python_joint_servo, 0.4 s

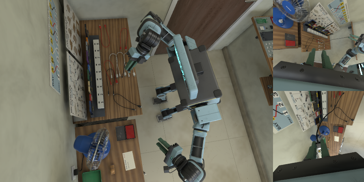R joints 159 24 -71 80 100 -96 -32, 516 -77 502, 53 31 -79, -83 0 -56, 15. L joints 107 65 -14 100 120 -98 -138, 430 342 431, 39 -75 -53, -32 -65 69, 22. Torso joints 359. Base. Camera 669 304 1436, -17 -25 -95, -97 22 11
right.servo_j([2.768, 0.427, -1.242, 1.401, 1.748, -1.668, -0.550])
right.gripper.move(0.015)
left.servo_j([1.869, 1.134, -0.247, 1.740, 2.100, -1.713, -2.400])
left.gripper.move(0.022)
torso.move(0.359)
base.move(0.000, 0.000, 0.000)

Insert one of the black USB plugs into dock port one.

right.gripper.move(0.000)
left.servo_j([1.861, 1.135, -0.236, 1.740, 2.097, -1.717, -2.441])
